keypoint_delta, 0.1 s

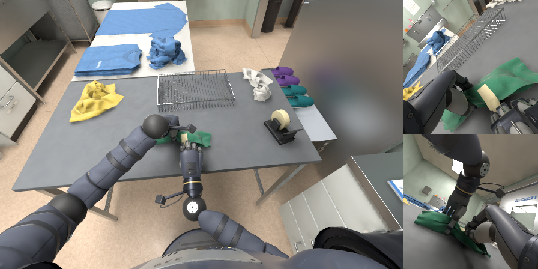R -65 546 338, -16 46 87, 3 -88 47, 0, tips 15 41 125, 21 51 126, 5 48 126, -13 47 122, -28 49 110. L -111 581 414, 1 100 2, -7 2 -100, 15, tips 15 -28 124, 21 -58 125, 4 -58 125, -13 -52 122, -27 -59 109. Base. Head -6 54. Camera 1438, 0 81 58, 100 0 0

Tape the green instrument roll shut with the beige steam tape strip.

R499500495t502523491i498487495m500494497r500500500l500500500 L500500500500500505500500496t500497499i500499500m500500500r500499500l500501500 B500500500 E499500
